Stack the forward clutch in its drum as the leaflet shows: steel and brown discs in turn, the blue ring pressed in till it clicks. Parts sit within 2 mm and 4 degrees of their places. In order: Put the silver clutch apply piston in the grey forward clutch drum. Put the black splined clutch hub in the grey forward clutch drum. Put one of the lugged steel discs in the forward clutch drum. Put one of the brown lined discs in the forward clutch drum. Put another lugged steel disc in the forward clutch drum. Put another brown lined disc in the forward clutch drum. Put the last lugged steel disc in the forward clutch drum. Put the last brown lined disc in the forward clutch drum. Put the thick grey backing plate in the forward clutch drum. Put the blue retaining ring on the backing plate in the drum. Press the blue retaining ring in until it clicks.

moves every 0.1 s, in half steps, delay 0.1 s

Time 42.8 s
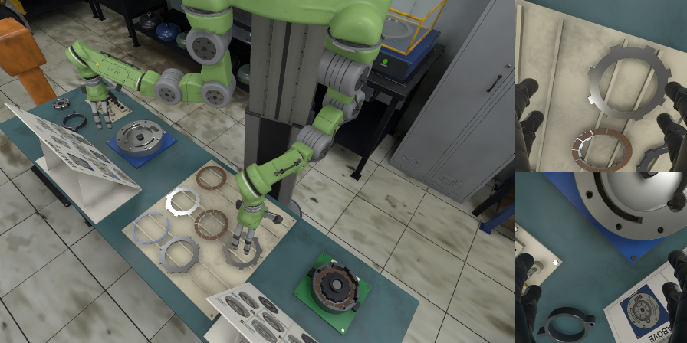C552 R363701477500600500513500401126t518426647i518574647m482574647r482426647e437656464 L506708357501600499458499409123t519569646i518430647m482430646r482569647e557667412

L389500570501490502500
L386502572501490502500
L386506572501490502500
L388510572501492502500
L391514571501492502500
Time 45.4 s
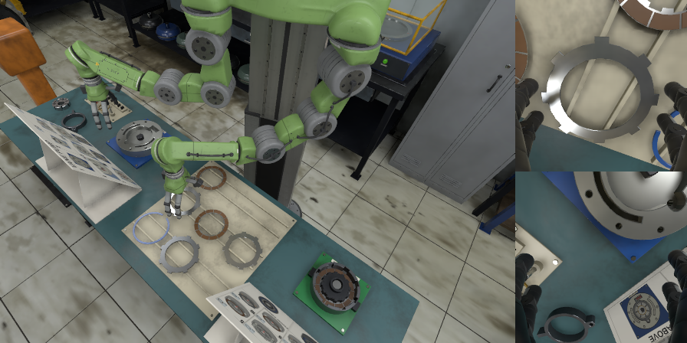C552 R363701477500600500513500401126t518426647i518574647m482574647r482426647e438656464 L448723392501600500472500404123t519569646i518430647m482430646r482569647e521670412

L504514501
L504504501
Li500500499
Lt500497500i500502499m500504500r500497500
Lt500495500i500507500m500506500r500495500
Lt500495500i500506500m500506500r500495500
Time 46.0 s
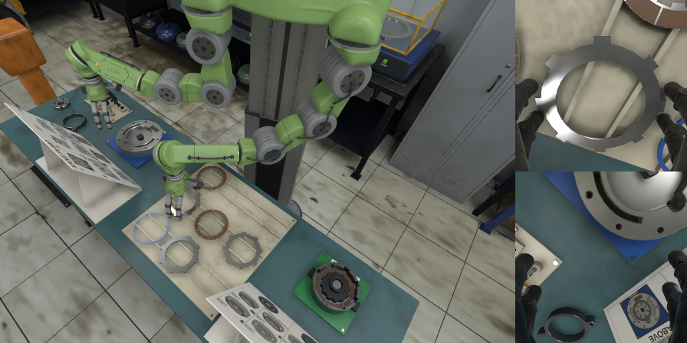C552 R363701477500600500513500401126t518426647i518574647m482574647r482426647e438656464 L448725392500600500472500404121t519568646i518431646m482432646r482569646e522671412

Lt500496500i500506500m500506500r500495500
Li500505500m500505500r500494500
Lt500501501i500503501m500504501r500497501
Lt500497502i500508502m500509502r500493502
Lt500492503i500514503m500514503r500487503
L502502500t500490502i500515503m500516503r500484503
hold
Lm500515502
